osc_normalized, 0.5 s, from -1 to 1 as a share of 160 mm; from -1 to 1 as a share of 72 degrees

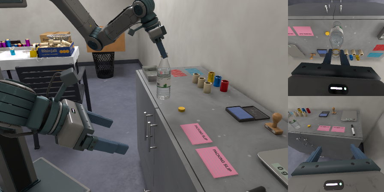R 721 -38 183, 42 72 -55, 86 -51 -1, 96. L 567 462 245, 32 26 -91, -64 77 0, 25. Camera 992 -314 454, -51 75 -42, 83 56 -1

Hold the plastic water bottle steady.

[-0.004, 0.213, -0.104, 0.060, -0.040, 0.001, -0.72, 0.357, -0.627, -0.001, 0.000, -0.003, -0.159, 0.63]
